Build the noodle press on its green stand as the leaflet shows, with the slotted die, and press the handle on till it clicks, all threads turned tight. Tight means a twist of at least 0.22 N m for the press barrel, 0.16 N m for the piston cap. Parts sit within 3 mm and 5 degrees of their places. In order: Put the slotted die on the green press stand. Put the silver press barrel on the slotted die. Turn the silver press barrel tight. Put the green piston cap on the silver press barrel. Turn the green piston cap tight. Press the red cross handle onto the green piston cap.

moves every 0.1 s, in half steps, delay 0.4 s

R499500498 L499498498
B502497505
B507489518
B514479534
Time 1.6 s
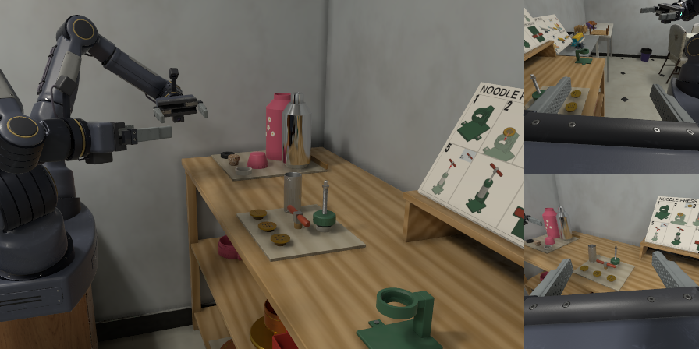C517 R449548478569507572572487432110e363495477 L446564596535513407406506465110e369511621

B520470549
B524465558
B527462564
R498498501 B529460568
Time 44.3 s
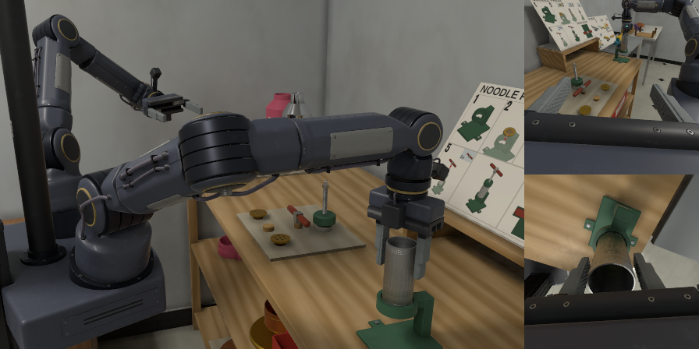C517 R557599441499600500584500446059e486541409 L444564602567513427426505433110e363511598

R497498500500398500481
R499498498500434500500
hold
R497498500500496500500
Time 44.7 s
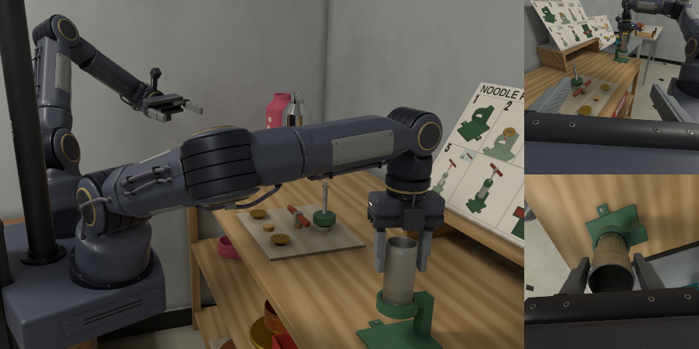C517 R557599442500600499597500525059e487546407 L444564602567513427426505433110e363511598

hold
hold
hold
hold
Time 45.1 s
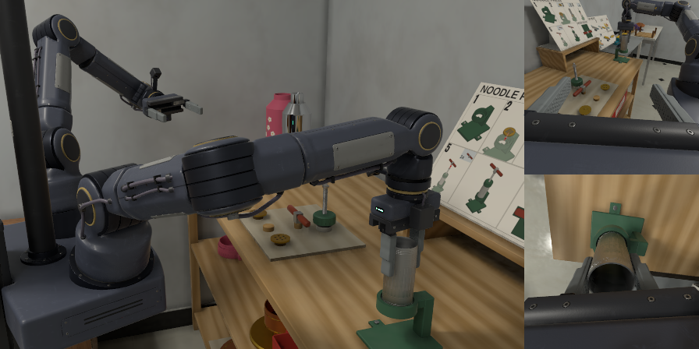C517 R557599441500600500585500552049e487547407 L444564602567513427426505433110e363511598

R497498500500548500500
R497498500500594500500
R497498500500612500500
R498500501500612500500e498486507
R498500501500610500500
R498498501500610500500
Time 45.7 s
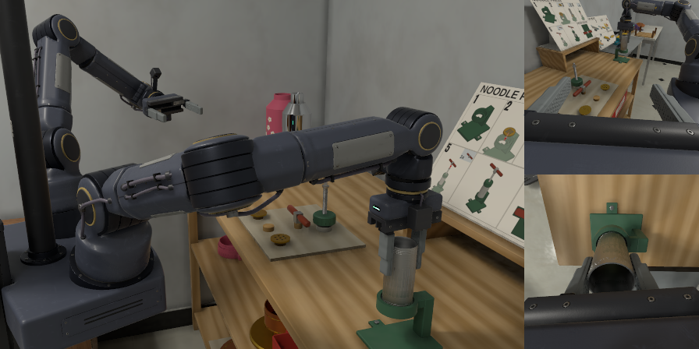C517 R557599441500600500598500521049e487545408 L444564602567513427426505433110e363511598

R498498501500610500500
R500498500500612500500
R500498500500612500500e496484508
R500500500500612500500
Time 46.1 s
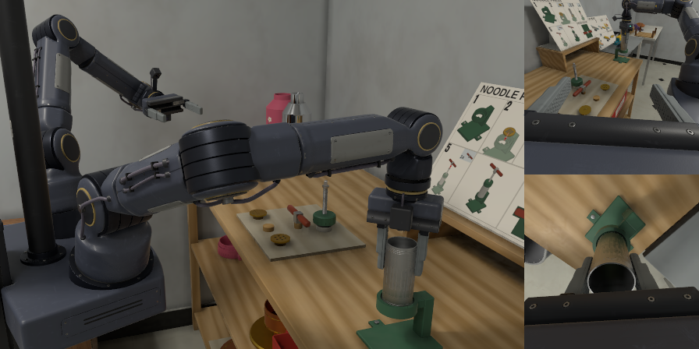C517 R557599442499600500581500442049e486541409 L444564602567513427426505433110e363511598

R500498500500608500500
R502498499500610500500
R502498499500610500500
R500498497500610500500e496482511
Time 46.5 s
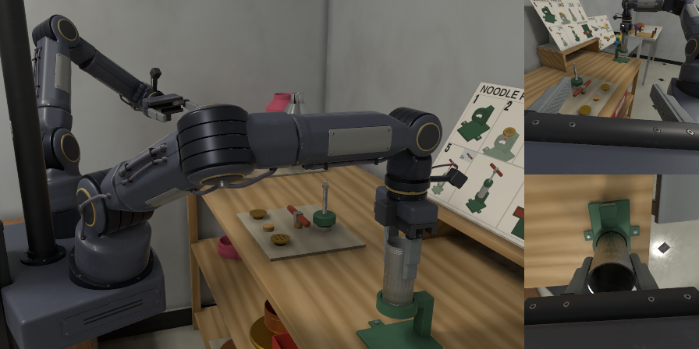C517 R556599442499600500510500401049e485537411 L444564602567513427426505433110e363511598

R500498497500612500500
R500498497499610498500
R500498497499612498500
R500498497499610498500e497484513
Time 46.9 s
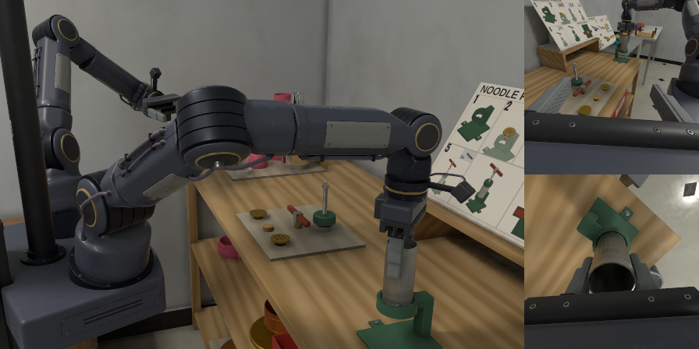C517 R556599442499600501434500425049e484532414 L444564603567513427426505433110e363511598

R499498496499610498500
R499498496499612498500
R497498497499610498500
R497498497499602498510
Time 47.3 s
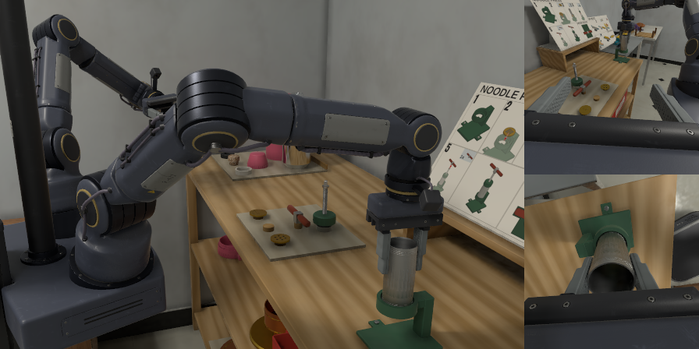C517 R557599442500600501400500499049e483528417 L444564603567513427426505433110e363511598

R497498497499564498500
hold
R497498497500504500500
hold
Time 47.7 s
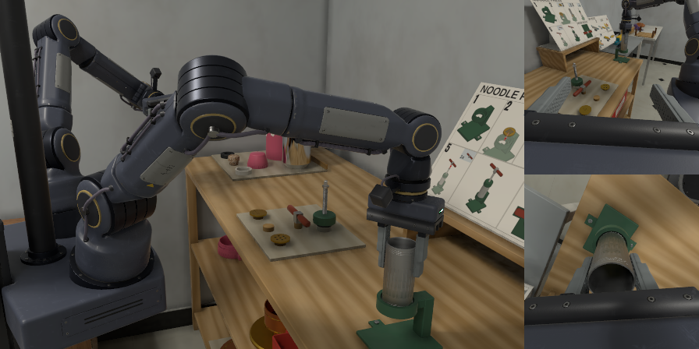C517 R557599442500600500430500572049e483523421 L444564602567513427426505433110e363510598

hold
R497500500
hold
hold
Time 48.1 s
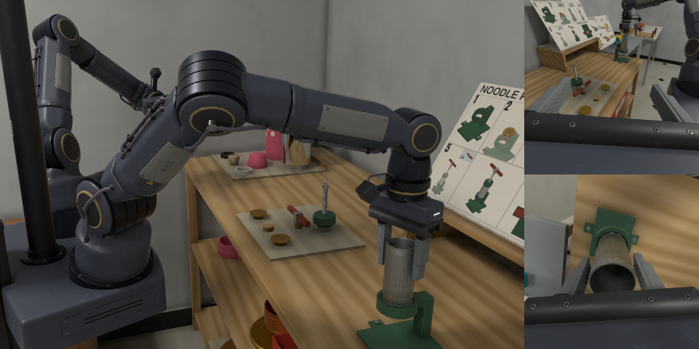C517 R557599442500600500439500579059e483523422 L444564602567513427426505433110e363510598

hold
R498498501499454498500e502512490
R498496501497406500500
R499498498498388501500
R499498498500390500500
R497500500500390500500
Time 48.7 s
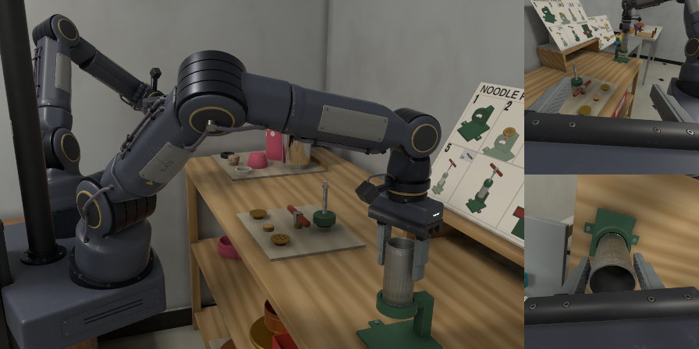C517 R557599442500600500436500576059e483524421 L444564602567513427426505433110e363511598

R497498500500390500500e503522479
R498498501500390500500
R499498498500388500500
R497498500500388500500
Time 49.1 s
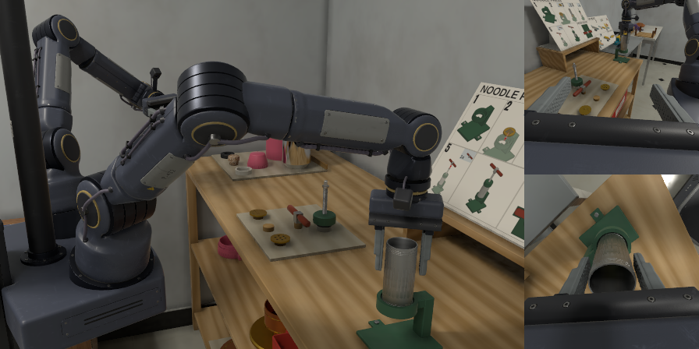C517 R557599442500600500400500504059e483527418 L444564602567513427426505433110e363511598

R498498501500390500500e503526485
R497500500500390500500
R499500498500388500500
R497498500500388500500
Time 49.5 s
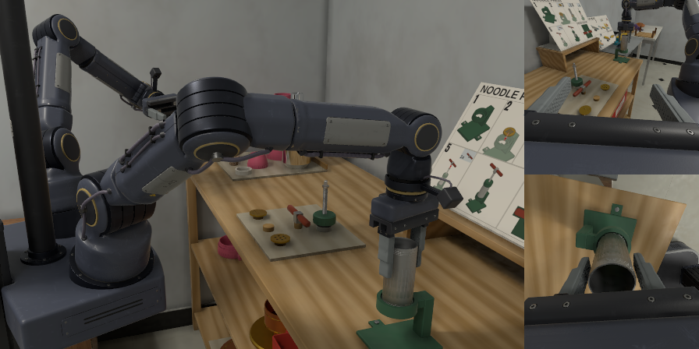C517 R557599442500600500430500428059e484532414 L444564602567513427426505433110e363510598

R497498500500388500500
R497498500500390500500e507528486
R499498498500388500500
R499500498500390500500
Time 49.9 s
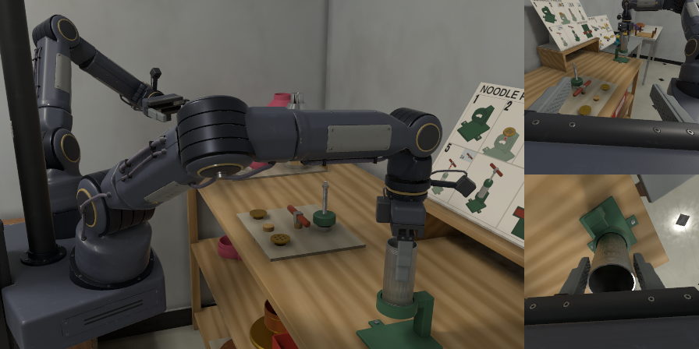C517 R557599442500600500506500400059e485537411 L444564602567513427426505433110e363511598

R498498501500390500500
R498498501500388500500
R497498500500390500500
R497498500500390500500e505522493
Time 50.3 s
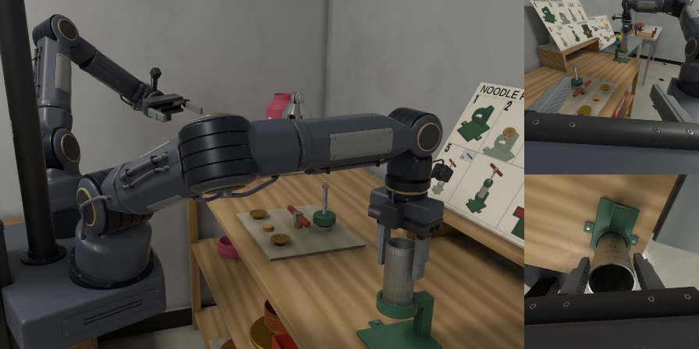C517 R557599442500600500578500438059e486542409 L444564602567513427426505433110e363511598

R497498500500396500482
R499500498500434500500
hold
R497498500500498500500
